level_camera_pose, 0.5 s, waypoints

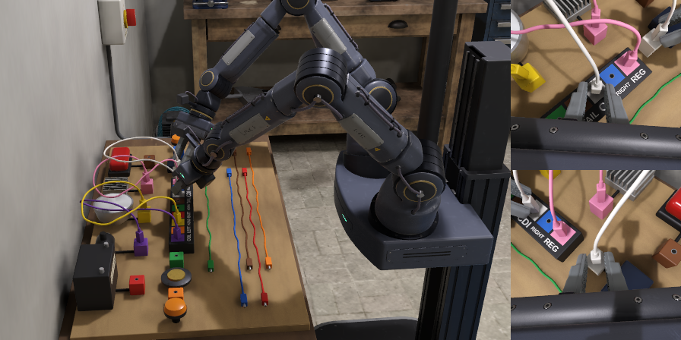R -196 841 1581, -41 77 -49, -77 0 64, 22. L -181 841 1437, -49 77 40, 64 0 77, 22. Camera 913, 0 48 88, 100 0 0
R451710645459577451423500564022 L455710609451577540564500577022

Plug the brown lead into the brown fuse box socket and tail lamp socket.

R454695648467588464418493557018 L458695605461588529570508571018
